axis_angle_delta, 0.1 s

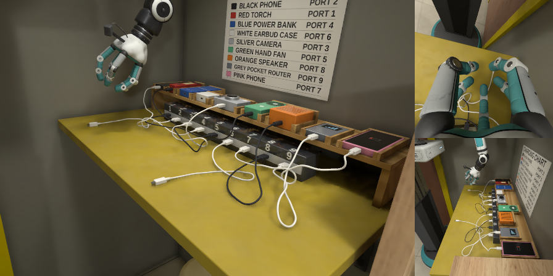R 361 144 154, -53 17 -83, 59 78 -21, 42, tips 0 -29 146, 28 -9 146, 17 23 147, -17 24 147, -28 -9 146. Base. Camera 27 -681 300, 62 71 -34, 77 -64 5

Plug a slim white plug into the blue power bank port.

position: -0.2 0.8 0.4; rotation: 0.92 0.35 -0.20 2.5; gripper: 4.2; index: 0.0 0.0 0.0; middle: 0.0 0.0 0.0; ring: 0.0 0.0 0.0; little: 0.0 0.0 0.0
base: 0.0 0.0 0.0
